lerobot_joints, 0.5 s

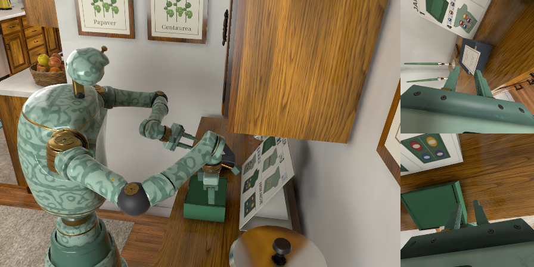R joints 91 46 -69 89 128 -127 97, 568 -282 135, 6 2 -100, -19 -98 -3, 29. L joints 88 26 -94 127 71 -143 68, 530 104 130, 88 18 -44, -44 -8 -90, 35. Torso joints 313. Base. Camera 413 -1179 859, 10 88 -47, 99 -10 4
{"right_j1.pos": 91.0, "right_j2.pos": 46.1, "right_j3.pos": -68.7, "right_j4.pos": 89.2, "right_j5.pos": 127.8, "right_j6.pos": -127.4, "right_j7.pos": 97.1, "right_grip.pos": 26, "left_j1.pos": 87.5, "left_j2.pos": 26.2, "left_j3.pos": -93.7, "left_j4.pos": 127.4, "left_j5.pos": 71.5, "left_j6.pos": -143.4, "left_j7.pos": 67.5, "left_grip.pos": 32, "t1.pos": 313.3, "forward.pos": 0.0, "left.pos": 0.0, "turn_left.pos": 0.0}

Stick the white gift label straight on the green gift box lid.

{"right_j1.pos": 91.0, "right_j2.pos": 46.1, "right_j3.pos": -68.7, "right_j4.pos": 89.1, "right_j5.pos": 127.8, "right_j6.pos": -127.4, "right_j7.pos": 97.2, "right_grip.pos": 26, "left_j1.pos": 83.3, "left_j2.pos": 24.2, "left_j3.pos": -108.2, "left_j4.pos": 115.5, "left_j5.pos": 39.3, "left_j6.pos": -132.8, "left_j7.pos": 66.6, "left_grip.pos": 20, "t1.pos": 313.2, "forward.pos": 0.1, "left.pos": 0.0, "turn_left.pos": 0.0}
